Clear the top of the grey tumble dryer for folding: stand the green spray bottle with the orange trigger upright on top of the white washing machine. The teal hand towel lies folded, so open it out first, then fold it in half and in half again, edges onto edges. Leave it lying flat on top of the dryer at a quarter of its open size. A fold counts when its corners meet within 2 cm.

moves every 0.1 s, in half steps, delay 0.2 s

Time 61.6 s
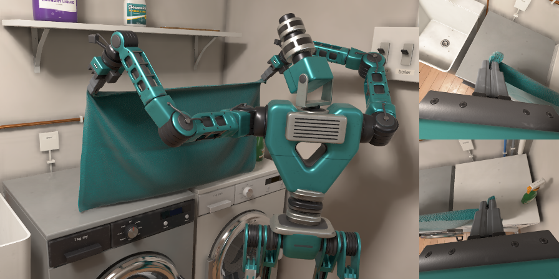C514 R564532685448568552571501570003e656511623 L410537559443572539556500583003e481556519

R506452502 L501452496
R504454501502502501500 L502452497
R503466502 L501466498
L500486497
L500496497
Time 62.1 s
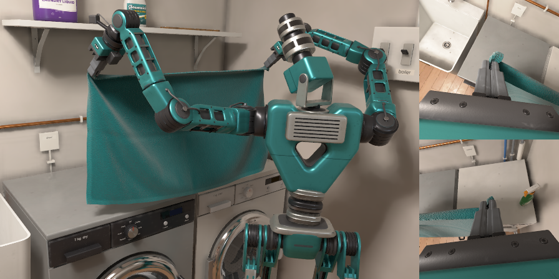C514 R565519684447567552571501571003e653508621 L412523558443572539556500583003e479546523

R503502502
hold
hold
hold
hold
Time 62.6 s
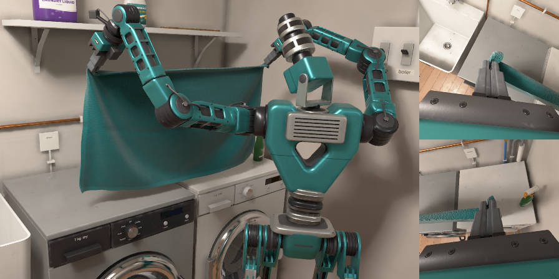C514 R565516684447567553571501570003e652508620 L411521558443572539556500583003e479544523

hold
hold
hold
hold
hold
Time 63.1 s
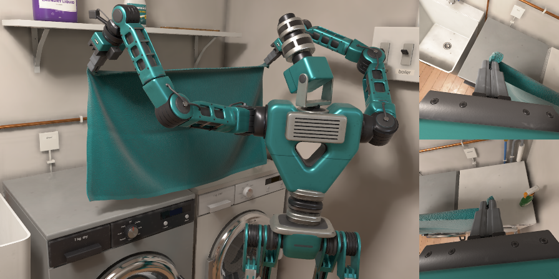C514 R565516684447567553571501570003e652507620 L411521558443572539556500583003e479544523

hold
hold
hold
hold
hold
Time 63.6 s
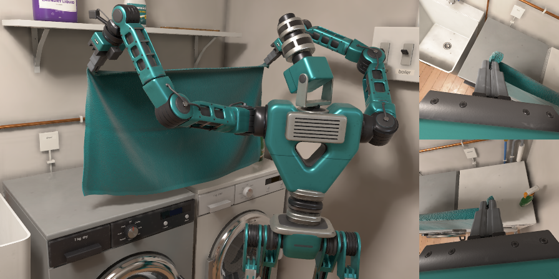C514 R565516684447567553571501570003e652507620 L411521558443572539556500583003e479544523

hold
hold
hold
hold
hold
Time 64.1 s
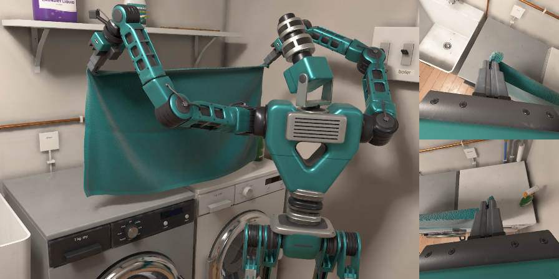C514 R565516684447567553571501570003e652507620 L411521558443572539556500583003e479544523

hold
hold
hold
hold
hold
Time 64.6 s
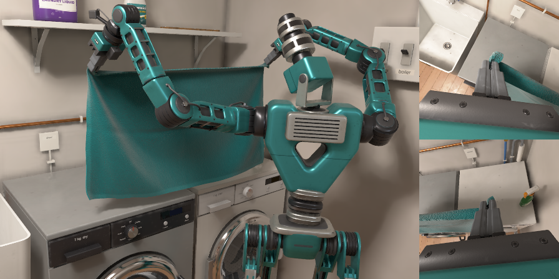C514 R565516684447567553571501570003e652507620 L411521558443572539556500583003e479544523

hold
hold
hold
hold
hold
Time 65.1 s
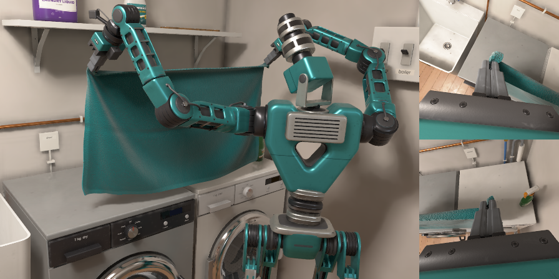C514 R564516684447567553571501570003e652507620 L411521558443572539556500583003e479544523

hold
hold
hold
hold
hold
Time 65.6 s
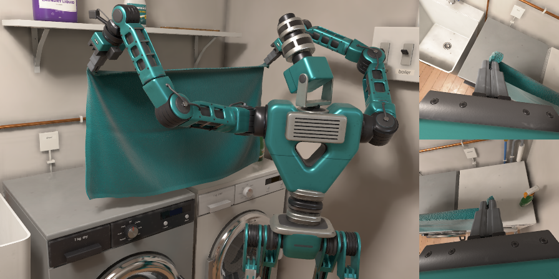C514 R564516684447567553571501570003e652507620 L411521558443572539556500583003e479544523

hold
hold
hold
hold
hold
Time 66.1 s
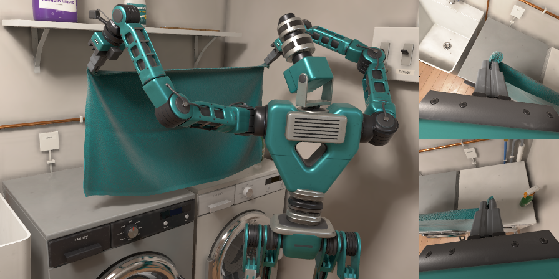C514 R564516684447567553571501570003e652507620 L411521558443572539556500583003e479544523

hold
hold
hold
hold
hold
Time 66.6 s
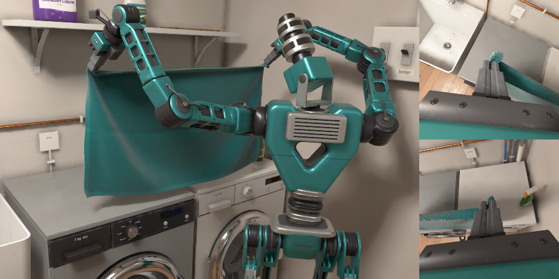C514 R564516684447567553571501570003e652507620 L411521558443572539556500583003e479544523

hold
hold
hold
hold
hold
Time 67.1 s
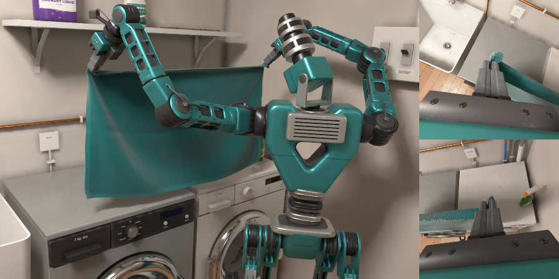C514 R564516684447567553571501570003e652507620 L411521558443572539556500583003e479544523

hold
hold
hold
hold
hold
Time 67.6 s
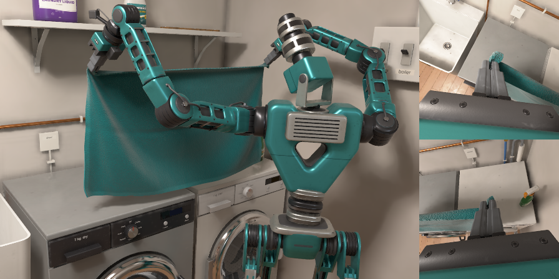C514 R564516684447567553571501570003e652507620 L411521558443572539556500583003e479544523

hold
hold
hold
hold
hold
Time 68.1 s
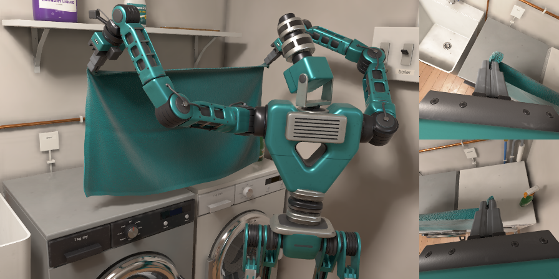C514 R564516684447567553571501570003e652507620 L411521558443572539556500583003e479544523

hold
hold
hold
hold
hold
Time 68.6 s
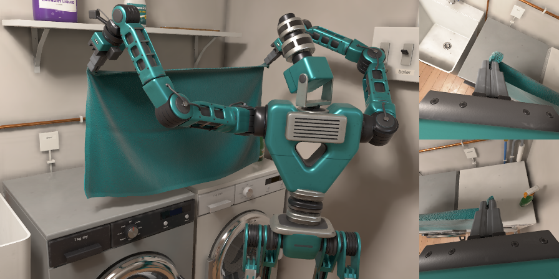C514 R564516684447567553571501570003e652507620 L411521558443572539556500583003e479544523

hold
hold
hold
hold
hold
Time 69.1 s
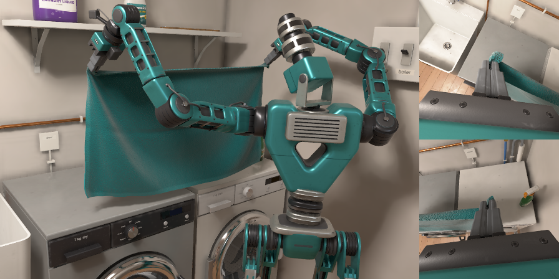C514 R564516684447567553571501570003e652507620 L411521558443572539556500583003e479544523

hold
hold
R503512510504500501500 L495508504
R500524517506500505500 L485518514
R487544530507500508500 L474536528
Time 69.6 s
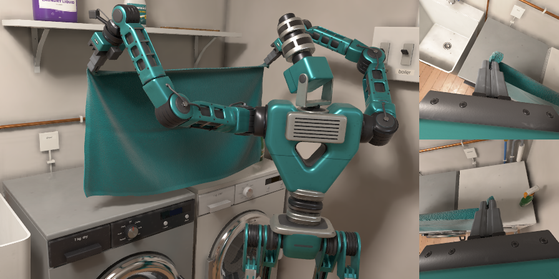C514 R564516684447567553571501570003e652507620 L411521558443572539556500583003e479544523

R473558542508500509500 L463552540499496502500
R461572556513498512500 L452566551500496503500
R450580567516498515500 L445576561502496504500
R439592582520496520500 L433588577502496504500
R427604595525496524500 L419600592502496504500
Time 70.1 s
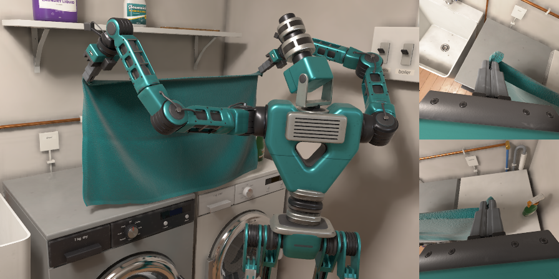C514 R558528693441558557570501572003e653514626 L403531568442572539556500583003e475551526

R422614601527496528500 L409608602504496508500
R420616600528496529500 L407612605507494510500
R441598576522496521500 L430594580506494509500e478540543
R469572542512498511500 L461566543
R490554523507500508500 L480548520
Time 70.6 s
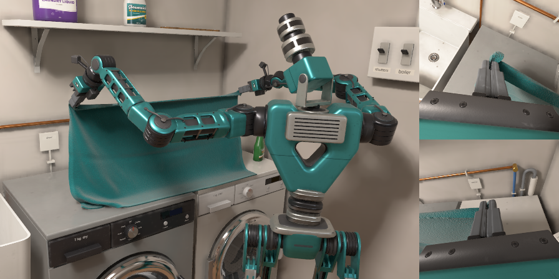C514 R538555717428530563566501575003e636537637 L381558593438567540554500584003e467563538

R493550520506500505500 L482546517502498501500
R489554522 L482550521502498501500
R487554520503500502500 L480550520
R492552521505500504500 L481550518500498503500
R499576514 L489570512498498499500e501522506
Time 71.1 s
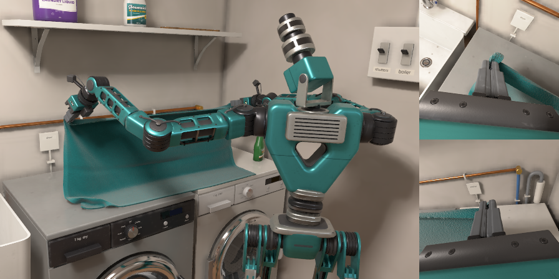C514 R531571724426520564565500576003e626555639 L374573602436565540553500585003e465568542

R509608502 L496600502496500492500e504530501
R514616495 L501614496494502491500e505526496
R515586494500502497500 L506588489494502491500e506520495
R512552491495502494500 L512550484494502491500
R512530491493502492500 L515528484496502492500
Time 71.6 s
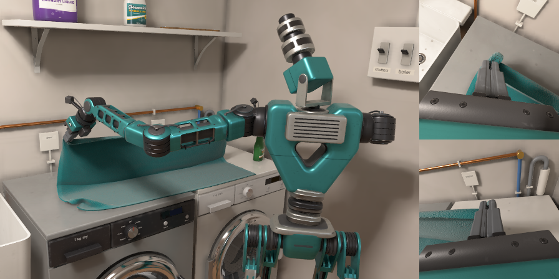C514 R530593725425517564565500576003e619578634 L371595605438568540554500584003e465573543

R514528491493502492500 L515524484495502494500
R516532489492502491500e525476514 L513526482494502491500
R516532489492502491500e524504505 L513524482494502491500
R517530490491504488500e522522501 L515524484495502494500
R518528493493504490500e518522499 L514524485495502494500
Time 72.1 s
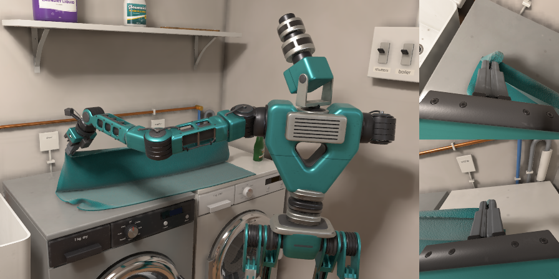C514 R532603722426525563565500576003e624575637 L374604601445574538557500582003e466574541

R515526494494504491500 L514524485496502492500
R514526491493502492500 L515526484494502491500
R527534478482504481500 L527532468488506486500
R550552450463508460500 L553548435476512469500
R562552437456510452500 L565552423472514464500
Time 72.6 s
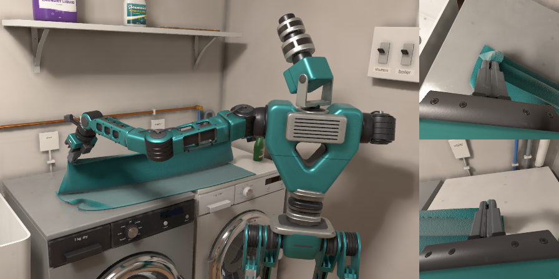C514 R535610719430535563567500574003e628580637 L378610597451580536559500580004e467575540

R544532458471508468500 L543532449482510477500e506498489
R518514486
hold
R504504501500500497500
hold
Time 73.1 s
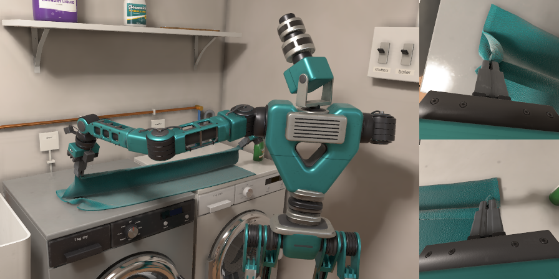C514 R545619709447566553571501570003e635576639 L388619585471592525566500575003e469573536

hold
hold
hold
hold
hold
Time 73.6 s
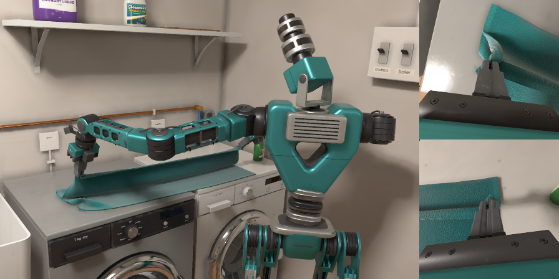C514 R545619709447567553571501571003e635576639 L388619585472592525566500575003e469573536

hold
hold
hold
hold
hold
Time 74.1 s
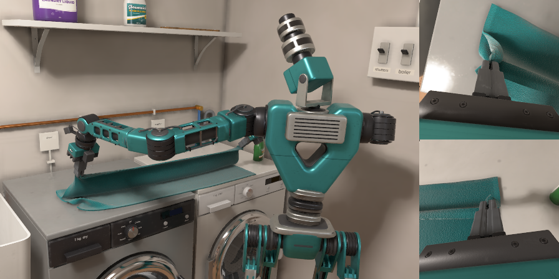C514 R545619709447566553571501571003e635576639 L388619585472592525566500575003e469573536

hold
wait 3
R516528485494502491500 L513534490488506489500
R527554468488504486500 L522566477478510479500
R529566464486504485500 L525578474475512474500
R530562467485504484500 L524574478475512474500
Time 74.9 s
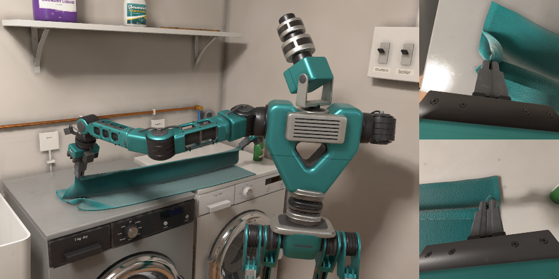C514 R546621707449568552571501570003e635576639 L389621584475594523568500574003e468573538

R526562472483504482500 L519572484475512476500
R518556479485504484500 L512568491477512480500e475514566
R511534488490502490500 L505540496487508488500e485512546
R506514495 L503512500e496508515
R505504496500500497500 Le500504500
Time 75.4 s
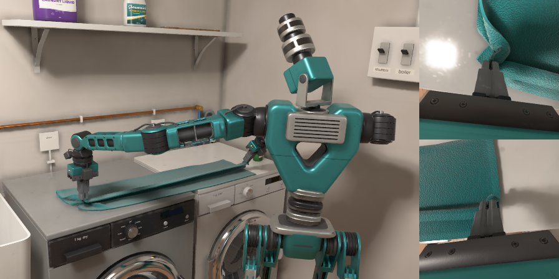C514 R552636699460581543573500568003e635580638 L393641579498600502575500566003e462574551

hold
hold
hold
hold
hold
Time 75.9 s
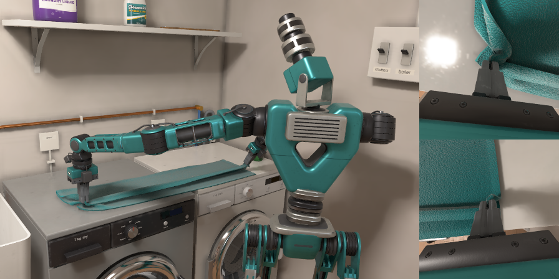C514 R552638698462583541574500568003e635580638 L394642579500600500576500565003e462574553

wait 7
R501504498 L498502496
R501506496 L499504492
R500508493 L500506490
R502508494 L500508493
R502508497 L500510497
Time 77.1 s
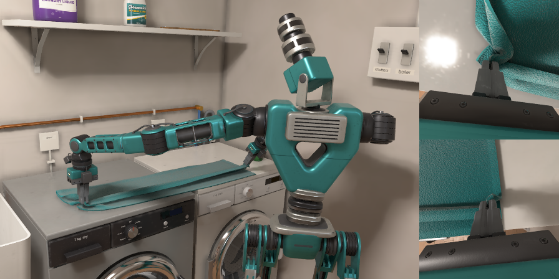C514 R552638698462583541573500568003e635580638 L394643578500600501576500565003e462575552

R503510500 L500512497
R503510500 L498512499
R503508500 L498510499
R503506500 L498510499
R502508501 L498514499
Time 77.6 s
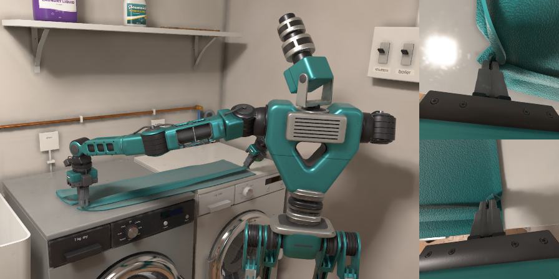C514 R552640697462583541573500568003e635581637 L394646577500600501576500565003e462576553

R502508501 L500514500
R500506500 L500512500
R500498500 L498498499
hold
hold
